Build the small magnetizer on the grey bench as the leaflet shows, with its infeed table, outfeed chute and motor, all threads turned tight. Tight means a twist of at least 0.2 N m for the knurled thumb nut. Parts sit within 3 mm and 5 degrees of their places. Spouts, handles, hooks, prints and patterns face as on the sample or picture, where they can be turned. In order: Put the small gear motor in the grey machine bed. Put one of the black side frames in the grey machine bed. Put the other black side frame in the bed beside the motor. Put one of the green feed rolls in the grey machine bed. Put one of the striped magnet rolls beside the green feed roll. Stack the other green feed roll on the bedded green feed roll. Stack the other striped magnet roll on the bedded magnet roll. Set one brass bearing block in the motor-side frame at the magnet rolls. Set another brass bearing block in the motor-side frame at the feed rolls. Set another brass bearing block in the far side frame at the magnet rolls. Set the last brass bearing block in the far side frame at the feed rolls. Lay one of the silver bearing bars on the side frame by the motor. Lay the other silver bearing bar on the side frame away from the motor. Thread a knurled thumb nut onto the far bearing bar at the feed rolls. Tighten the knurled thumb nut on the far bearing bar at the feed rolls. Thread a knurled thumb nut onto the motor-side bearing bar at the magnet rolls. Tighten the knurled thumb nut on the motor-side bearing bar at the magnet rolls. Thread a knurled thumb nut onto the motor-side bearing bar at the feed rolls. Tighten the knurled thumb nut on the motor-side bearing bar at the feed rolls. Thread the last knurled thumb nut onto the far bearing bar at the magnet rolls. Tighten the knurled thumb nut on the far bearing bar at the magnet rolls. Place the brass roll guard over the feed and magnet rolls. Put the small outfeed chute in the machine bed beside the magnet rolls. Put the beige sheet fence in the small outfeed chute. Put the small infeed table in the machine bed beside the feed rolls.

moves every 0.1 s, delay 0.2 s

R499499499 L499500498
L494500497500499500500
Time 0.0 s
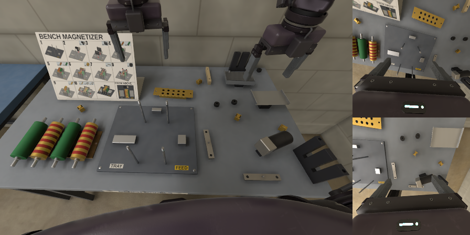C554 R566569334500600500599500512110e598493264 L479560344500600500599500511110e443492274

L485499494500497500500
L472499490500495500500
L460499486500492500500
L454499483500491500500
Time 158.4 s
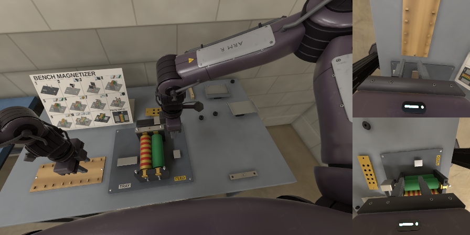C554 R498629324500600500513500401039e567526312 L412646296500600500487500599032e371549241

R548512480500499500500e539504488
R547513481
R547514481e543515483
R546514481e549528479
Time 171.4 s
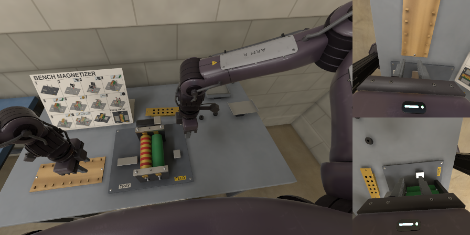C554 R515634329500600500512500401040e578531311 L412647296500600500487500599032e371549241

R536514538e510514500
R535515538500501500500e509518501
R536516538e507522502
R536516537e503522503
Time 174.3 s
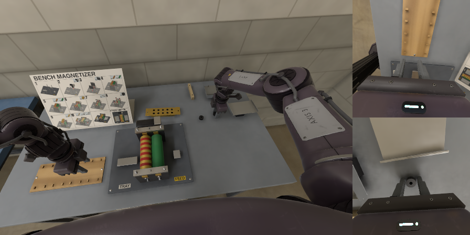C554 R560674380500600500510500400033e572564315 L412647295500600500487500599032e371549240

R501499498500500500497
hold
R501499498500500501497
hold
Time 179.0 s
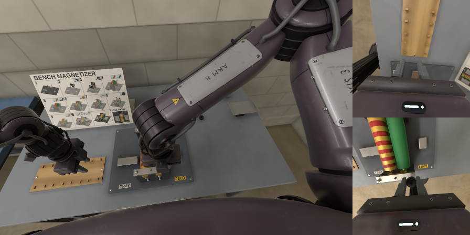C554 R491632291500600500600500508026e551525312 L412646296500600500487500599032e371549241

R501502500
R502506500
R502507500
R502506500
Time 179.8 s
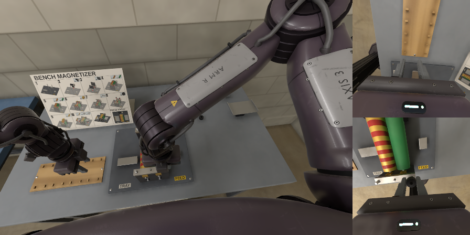C554 R491634291500600501600500508026e550526313 L412647296500600500487500599032e371549242

R502492499
R502492499
hold
hold
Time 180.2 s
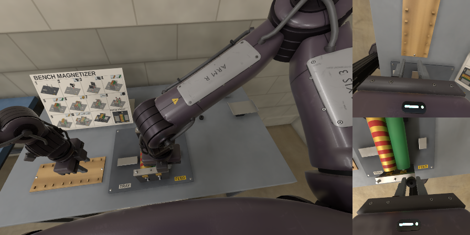C554 R491632291500600500600500508026e551525312 L412647296500600500487500599032e372549241

hold
hold
hold
R501500500
hold
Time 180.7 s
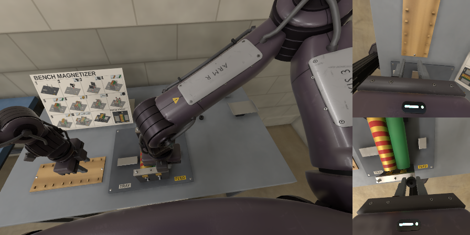C554 R491632291500600500600500508026e551525312 L412646296500600500487500599032e372549241

hold
hold
R501503500
R501506500
R501507500
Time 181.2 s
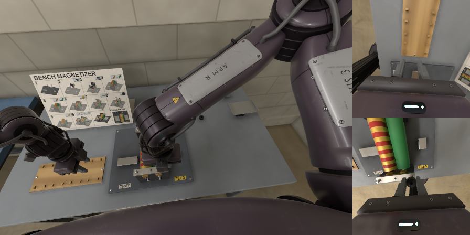C554 R491632291500600500600500508026e551525312 L412647296500600500487500599032e371549241

R501506500
R501503499
hold
hold
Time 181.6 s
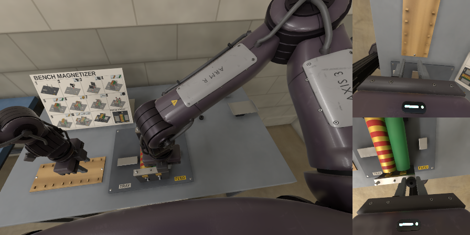C554 R491635291500600500600500508026e550527313 L412647296500600500487500599032e372549241

R501503499
R501507499
hold
R501501499
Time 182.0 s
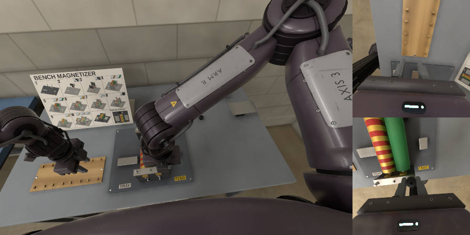C554 R491637291500600500600500508026e550527313 L412646296500600500487500599032e371549241

hold
hold
R501500500500522500490
R501500500500545500490
R501500500501554500490
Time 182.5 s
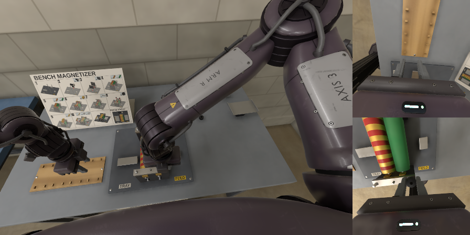C554 R491637291500600500600500504026e550528313 L412647296500600500487500599032e371549241

R501500500501555500500e504511504
R501500500500554500500
R501500500501554500500
R501500501501555499500
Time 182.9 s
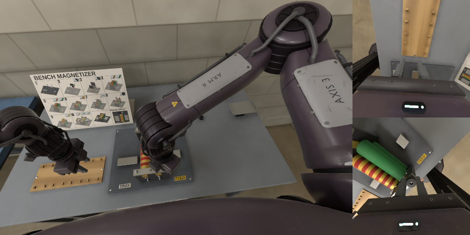C554 R491637291500600500572500431025e552534315 L412647296500600500487500599032e371549241

R501500501500554500500e501508501
R501500501501554500500e500498500
R501500501501554499500
R501500501500554500500e500501500
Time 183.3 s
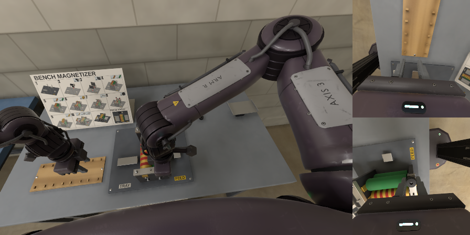C554 R491637291500600500498500400025e553538316 L412647296500600500487500599032e371549242

R501500501501554500500e497496499
R502500501501554499500
R502500501501554500500e500500500
R502500501501554499500e498498500
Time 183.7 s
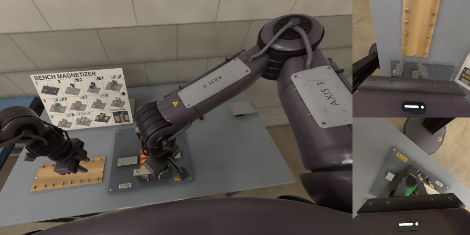C554 R491638291500600500426500433025e553538316 L412647296500600500487500599032e371549242

R502500501501554499500e497502500
R502500501501554499500e496496499
R502500501500554499500
R502500501501554499500e498499500
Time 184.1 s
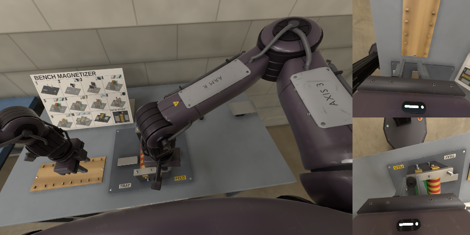C554 R491638291500600500400500509025e554539317 L412647296500600500487500599032e372549242

R502500501500554499500e497496499
R502500501500554499500
R502501500500554499500e498498500
R502501500500554499500e498497500
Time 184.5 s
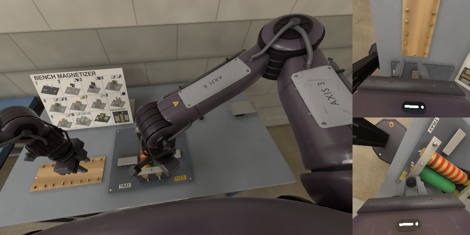C554 R491637291500600500439500579025e554538316 L412646296500600500487500599032e372549242

R502501500500554499500
R502501500500554499500e498500500
R502501500500554499500e497498500
R502501500500554499500
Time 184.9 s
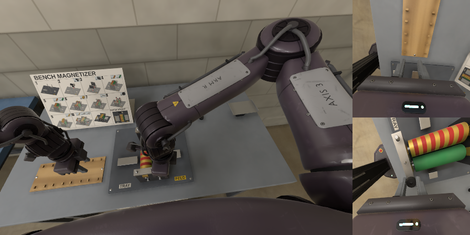C554 R491637291500600500517500599025e554539316 L412647296500600500487500599032e372549242

R502501500500550499500e501511502
R502501500500531499500
hold
hold
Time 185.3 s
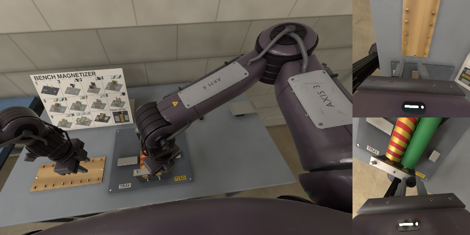C554 R491638291500600500579500561025e554541317 L412647296500600500487500599032e371549242

hold
R502500499500500500511
hold
hold
hold
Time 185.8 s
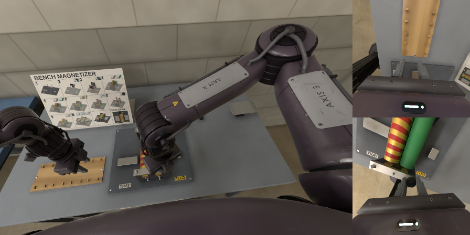C554 R491638291500600500582500557025e554542317 L412647296500600500487500599032e372549242

R501500499
hold
R501500499500488500500
R501500498500467500500
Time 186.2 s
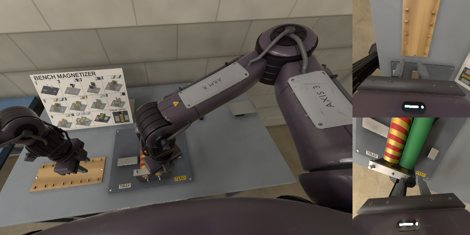C554 R491638291500600500582500557036e554542317 L412647296500600500487500599032e371549241

R501499498500453500500e494487497
R501499499500448500500
R502499499500448500500
R502499499500448500500e496487497
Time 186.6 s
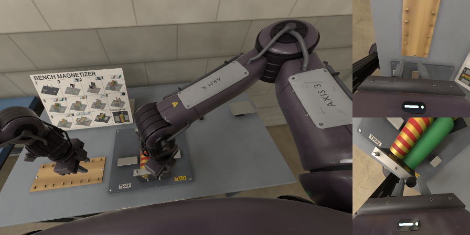C554 R491638291500600500551500586036e553539316 L412647296500600500487500599032e371549241

R502500500500448500500
R501500499500448500500
R501499499500448500500e494486495
R501499499500448500500
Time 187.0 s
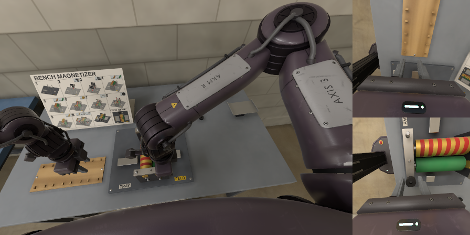C554 R491638291500600500484500599036e551533315 L412647296500600500487500599032e372549241

R502499499500448500500
R502499499499448500500e493486494
R501500500499448500500
R501500500500448500500
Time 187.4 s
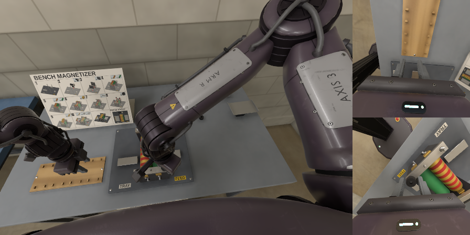C554 R491638291500600500413500549036e549527313 L412647296500600500487500599032e372549241

R501500499500448501500e492486492
R501499499500448501500
R501499499500448500500
R501499499500448500500
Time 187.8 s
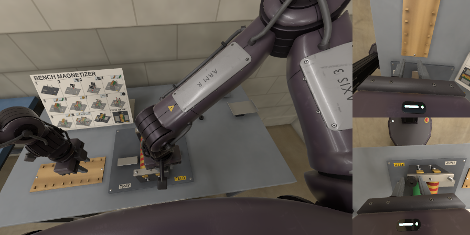C554 R491638291501600500404501472036e546521310 L412647296500600500487500599032e372549241

R501499499500448500500e490487490
R501500499500448500500
R501500499499449500500
R501499499499448500500e491487489
